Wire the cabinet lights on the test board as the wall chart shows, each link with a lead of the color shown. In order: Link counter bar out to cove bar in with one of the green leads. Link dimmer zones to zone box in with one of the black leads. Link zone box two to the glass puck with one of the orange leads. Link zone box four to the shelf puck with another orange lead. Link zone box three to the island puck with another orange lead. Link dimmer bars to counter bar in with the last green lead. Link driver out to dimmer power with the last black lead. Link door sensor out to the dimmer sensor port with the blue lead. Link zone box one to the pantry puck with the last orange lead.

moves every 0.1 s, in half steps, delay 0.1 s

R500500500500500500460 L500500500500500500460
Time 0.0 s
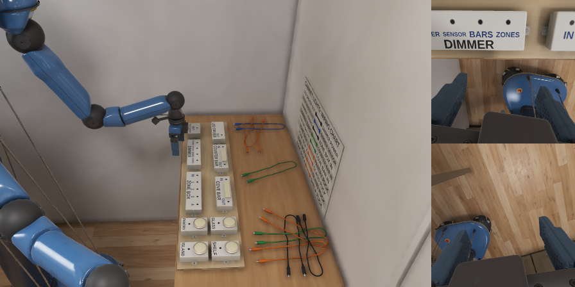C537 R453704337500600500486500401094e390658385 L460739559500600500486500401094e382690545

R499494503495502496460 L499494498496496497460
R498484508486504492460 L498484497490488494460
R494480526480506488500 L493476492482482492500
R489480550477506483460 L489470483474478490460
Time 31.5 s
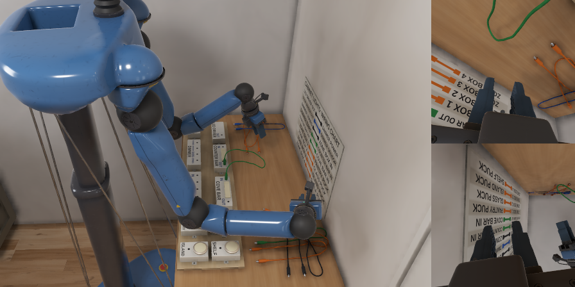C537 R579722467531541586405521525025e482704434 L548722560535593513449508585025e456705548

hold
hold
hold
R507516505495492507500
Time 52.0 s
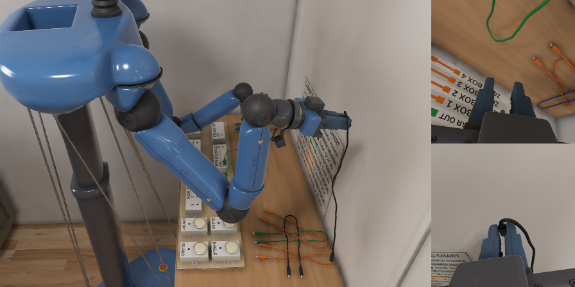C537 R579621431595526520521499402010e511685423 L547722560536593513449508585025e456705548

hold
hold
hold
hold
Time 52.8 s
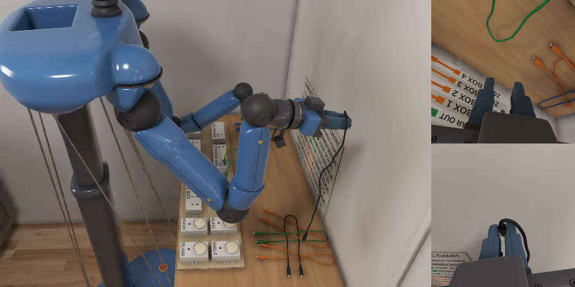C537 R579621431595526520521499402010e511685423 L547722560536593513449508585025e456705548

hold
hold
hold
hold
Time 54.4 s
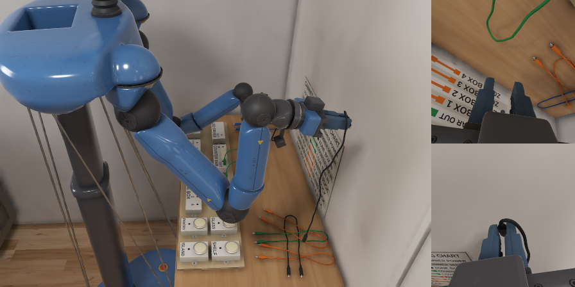C537 R579621431595526520521499402010e511685423 L547722560536593513449508585025e456705548

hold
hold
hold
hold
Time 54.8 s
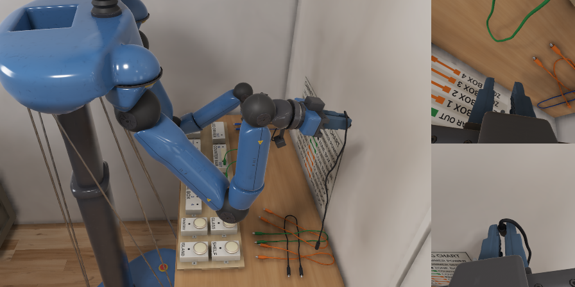C537 R579621431595526520521499402011e511685423 L547722560536593513449508585025e456705548

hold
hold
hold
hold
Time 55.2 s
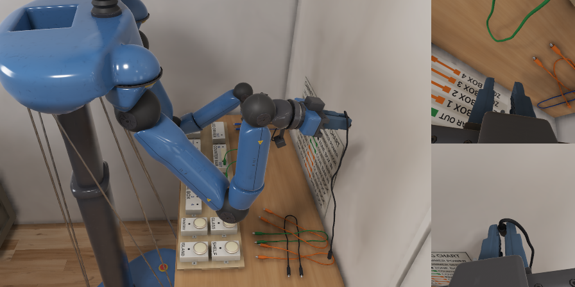C537 R579621431595526520521499402011e511685423 L547722560536593513449508585025e456705548

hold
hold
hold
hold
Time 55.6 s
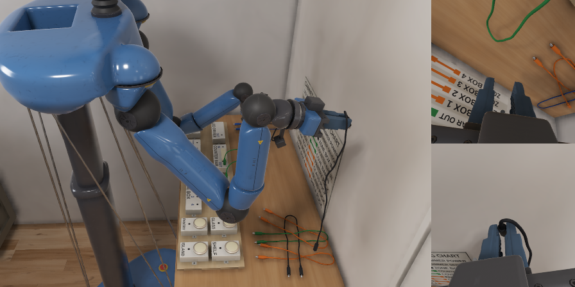C537 R579621431595526520521499402011e511685423 L547722560536593513449508585025e456705548

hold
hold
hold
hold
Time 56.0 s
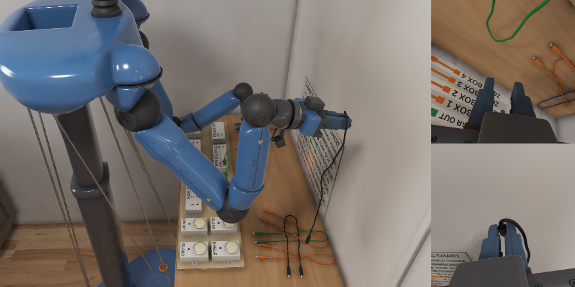C537 R579621431595526520521499402011e511685423 L547722560536593513449508585025e456705548

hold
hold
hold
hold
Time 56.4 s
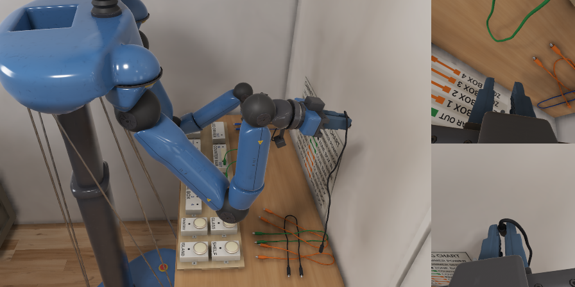C537 R579621431595526520521499402011e511685423 L547722560536593513449508585025e456705548

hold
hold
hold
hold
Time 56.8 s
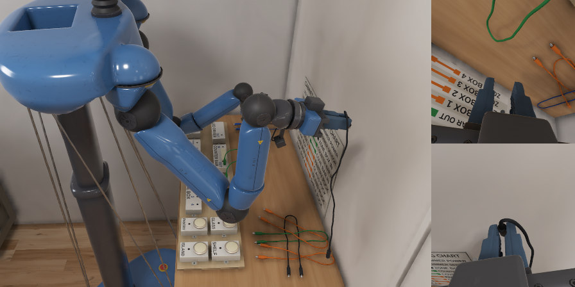C537 R579621431595526520521499402011e511685423 L547722560536593513449508585025e456705548

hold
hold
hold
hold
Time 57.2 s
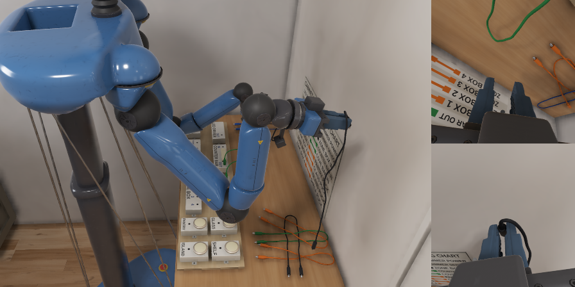C537 R579621431595526520521499402011e511685423 L547722560536593513449508585025e456705548

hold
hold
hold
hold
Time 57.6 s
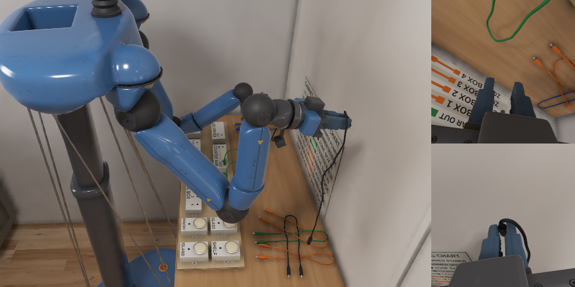C537 R579621431595526520521499402011e511685423 L547722560536593513449508585025e456705548

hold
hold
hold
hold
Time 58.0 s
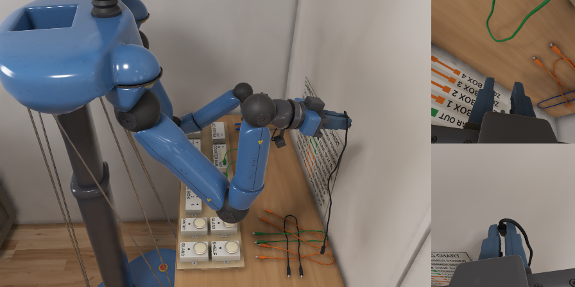C537 R579621431595526520521499402011e511685423 L547722560536593513449508585025e456705548

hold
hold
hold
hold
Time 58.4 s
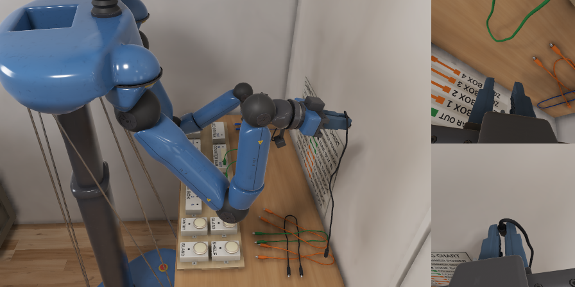C537 R579621431595526520521499402011e511685423 L547722560536593513449508585025e456705548

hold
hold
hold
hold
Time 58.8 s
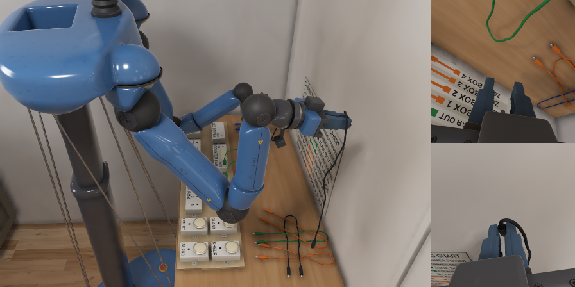C537 R579621431595526520521499402011e511685423 L547722560536593513449508585025e456705548

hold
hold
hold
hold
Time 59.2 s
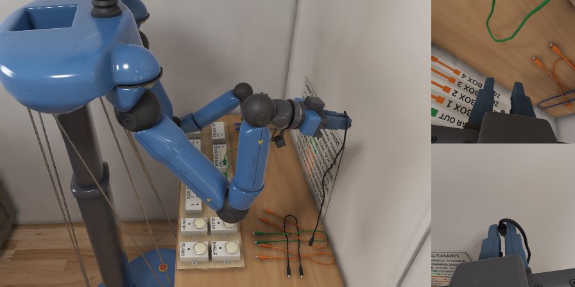C537 R579621431595526520521499402011e511685423 L547722560536593513449508585025e456705548

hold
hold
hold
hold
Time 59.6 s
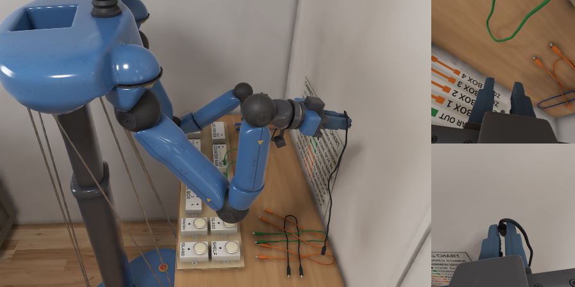C537 R579621431595526520521499402011e511685423 L547722560536593513449508585025e456705548

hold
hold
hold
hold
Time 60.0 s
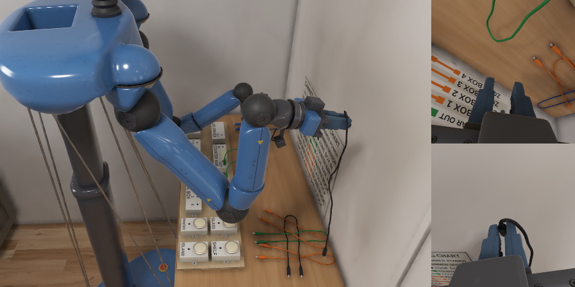C537 R579621431595526520521499402011e511685423 L547722560536593513449508585025e456705548

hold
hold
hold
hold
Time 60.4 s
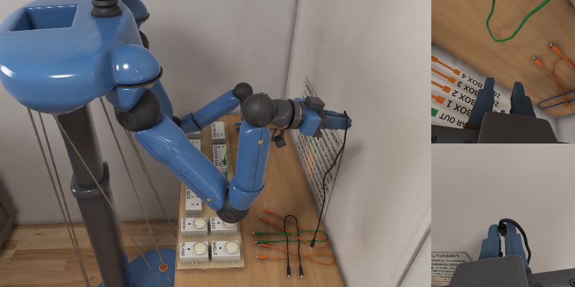C537 R579621431595526520521499402011e511685423 L547722560536593513449508585025e456705548

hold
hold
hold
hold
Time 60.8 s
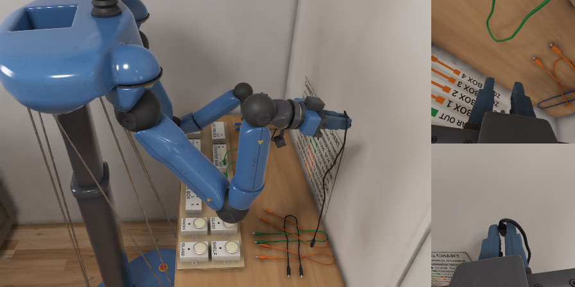C537 R579621431595526520521499402011e511685423 L547722560536593513449508585025e456705548

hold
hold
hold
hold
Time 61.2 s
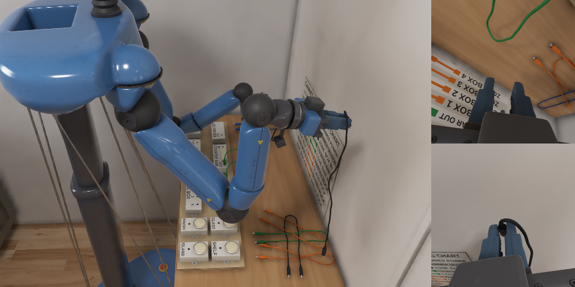C537 R579621431595526520521499402011e511685423 L547722560536593513449508585025e456705548

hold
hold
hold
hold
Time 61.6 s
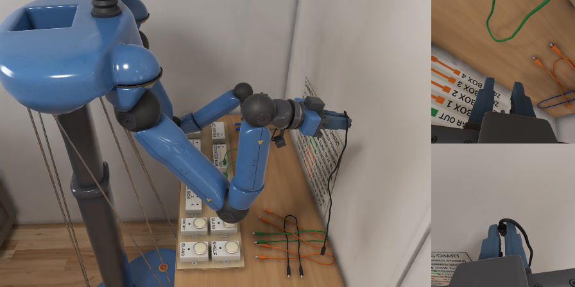C537 R579621431595526520521499402011e511685423 L547722560536593513449508585025e456705548

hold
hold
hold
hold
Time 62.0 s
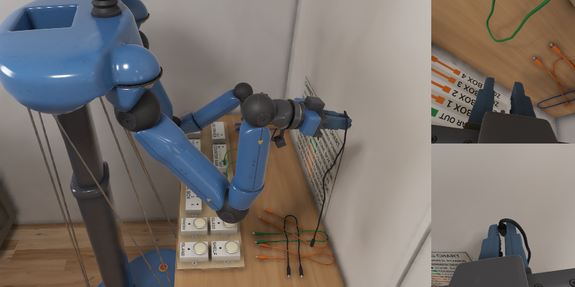C537 R579621431595526520521499402011e511685423 L547722560536593513449508585025e456705548

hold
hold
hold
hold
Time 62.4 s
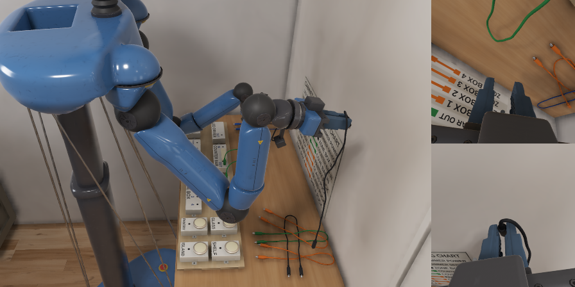C537 R579621431595526520521499402011e511685423 L547722560536593513449508585025e456705548

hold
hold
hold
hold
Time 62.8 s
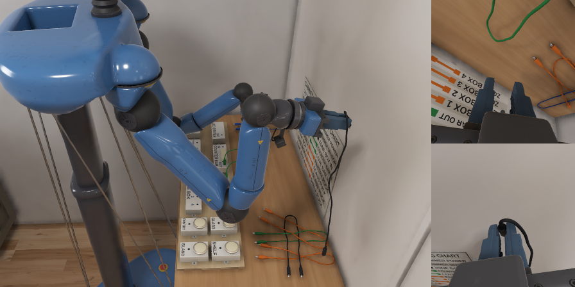C537 R579621431595526520521499402011e511685423 L547722560536593513449508585025e456705548

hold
R501500518498496501500
R501500538499490503500
R503504555497486504500
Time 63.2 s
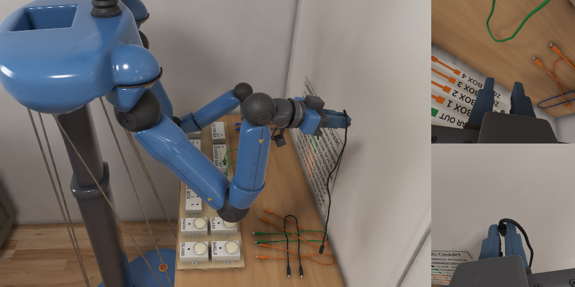C537 R579621433594526522523499403011e512685423 L547722560536593513449508585025e456705548

R507508567498486505500
R511510569498484505500
R512512571498484505500
R511514581498482508500
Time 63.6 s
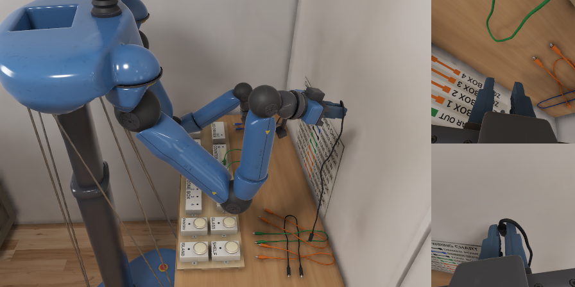C537 R581623448590530532534499406011e514684430 L547722560536593513449508585025e456705548

R510516595497478511500
R507520615495476512500
R506524630495474512500
R502526636493472513500
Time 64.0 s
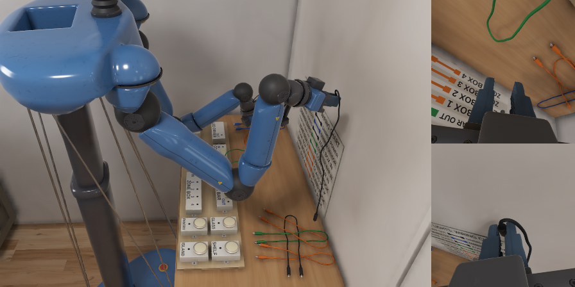C537 R583627471580539545549500413011e516682442 L547722560536593513449508585025e456705548

R500530640493472513500
R498532641492476514500
R498532636492478514500
R496530628491480512500
